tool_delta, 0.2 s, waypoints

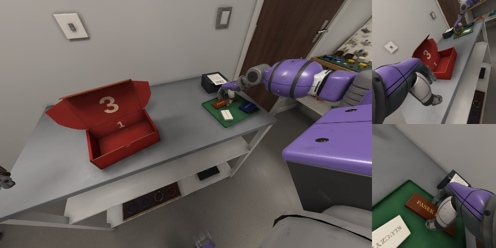R 210 423 550, -1 100 3, -54 -3 84, 43, tips 16 17 124, 21 76 125, 4 75 125, -13 75 121. L -373 267 51, 6 99 16, -29 17 -94, 40, tips 15 -19 125, 21 -75 125, 4 -74 125, -12 -75 121. Base. Head -33 48. Camera 442, 0 74 67, 100 0 0

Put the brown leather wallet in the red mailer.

R500500494500500500485t500513498i500493499m500496499r500498500 L500500500500500500501t500500500i500500500m500500501r500500500
